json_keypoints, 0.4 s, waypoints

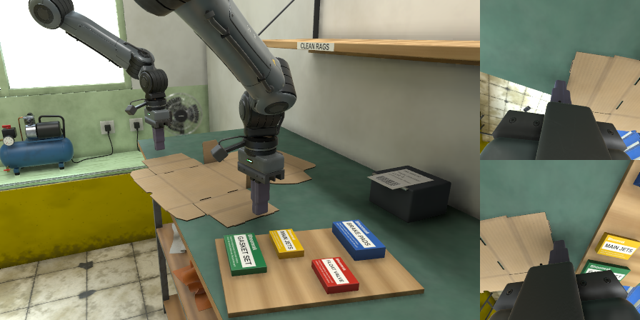R 252 -281 34, 0 0 -100, -1 -100 0, 0. L 256 266 35, 0 0 -100, -1 -100 0, 0. Base. Camera -169 -836 378, 53 79 -32, 83 -56 -1
{"right": {"points": [252.5, -281.2, 154.1, 252.2, -271.4, 34.1, 252.1, -291.4, 34.1]}, "left": {"points": [255.7, 266.4, 154.9, 255.8, 256.2, 34.9, 255.9, 276.2, 34.8]}, "base": [0.0, 0.0, 0.000]}

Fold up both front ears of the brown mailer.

{"right": {"points": [251.1, -282.2, 138.2, 250.9, -272.3, 18.2, 250.7, -292.3, 18.2]}, "left": {"points": [256.1, 263.9, 138.0, 256.3, 253.7, 18.0, 256.4, 273.7, 18.0]}}
